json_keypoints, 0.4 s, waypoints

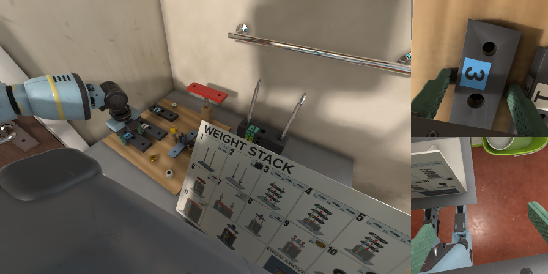R 280 -292 368, -1 0 -100, 0 -100 0, 110. L 427 512 24, 1 7 -100, 99 -14 0, 68. Base. Head 27 48. Camera 173 36 515, 60 30 -74, 45 -89 0
{"right": {"points": [280.6, -292.4, 487.6, 279.9, -227.0, 367.9, 280.0, -357.0, 367.3]}, "left": {"points": [426.1, 503.2, 143.6, 470.6, 506.1, 23.8, 383.5, 518.2, 24.0]}, "base": [0.0, 0.0, 0.000], "head": [0.471, 0.838]}

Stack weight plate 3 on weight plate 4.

{"right": {"points": [280.3, -292.5, 487.8, 279.8, -227.0, 368.1, 279.8, -357.0, 367.5]}, "left": {"points": [425.6, 502.9, 144.0, 450.5, 508.7, 24.4, 403.1, 515.3, 24.4]}, "base": [-0.1, 0.1, -0.001], "head": [0.470, 0.837]}
